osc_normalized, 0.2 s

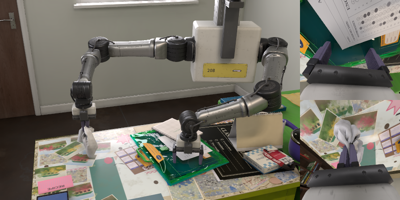R 367 -625 881, 0 0 -100, -18 98 0, 4. L 452 -188 789, 0 1 -100, 7 100 1, 94. Base. Camera 1556 -291 1549, -91 -4 -41, -5 100 0

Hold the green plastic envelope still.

[0.000, 0.000, 0.000, 0.000, 0.000, 0.000, 0.92, 0.000, 0.000, 0.000, 0.000, 0.000, 0.000, -1.00, 0.000, 0.000, 0.000]
